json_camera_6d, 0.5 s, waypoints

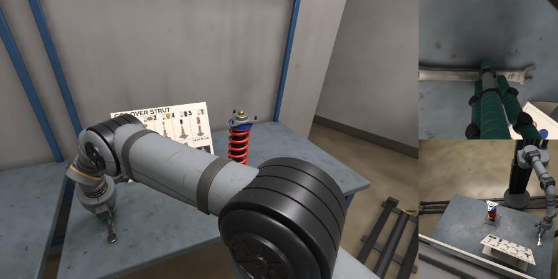R -364 261 775, -19 62 76, -98 -16 -11, 24. Base. Camera 646, 0 -86 -52
{"arm": {"position": [-0.364, 0.261, 0.775], "rotation": [-0.053, 0.768, -0.638, -0.980, -0.161, -0.113], "gripper": 0.024}, "base": [0.000, 0.000, 0.000]}

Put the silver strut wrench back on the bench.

{"arm": {"position": [-0.363, 0.260, 0.776], "rotation": [-0.053, 0.768, -0.638, -0.980, -0.161, -0.113], "gripper": 0.039}, "base": [0.000, 0.000, 0.000]}
